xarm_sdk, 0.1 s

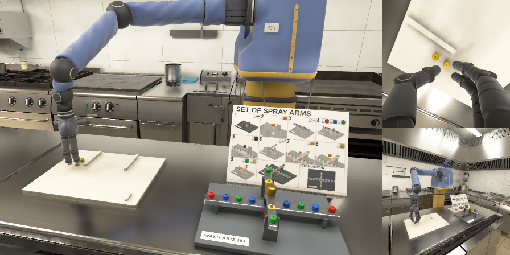R 666 -852 51, 0 0 -100, 88 48 0, 25, tips 0 -25 177, 15 23 178, -15 23 178. Base. Camera 1562 -193 565, -92 -17 -36, -18 98 0
arm.set_servo_cartesian([665.8, -852.3, 51.1, 180.0, -0.1, 118.5])
arm.set_gripper_position(140)
arm.move_thumb(0.0, -24.6, 176.6)
arm.move_index(15.2, 22.7, 177.7)
arm.move_middle(-15.2, 23.3, 178.3)
base.move(0.0, 0.0, 0.0)

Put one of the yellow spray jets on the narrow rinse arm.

arm.set_servo_cartesian([667.3, -851.5, 39.8, 180.0, -0.1, 118.5])
arm.set_gripper_position(139)
arm.move_thumb(0.0, -25.2, 177.1)
arm.move_index(15.2, 22.0, 177.6)
arm.move_middle(-15.2, 22.7, 178.2)
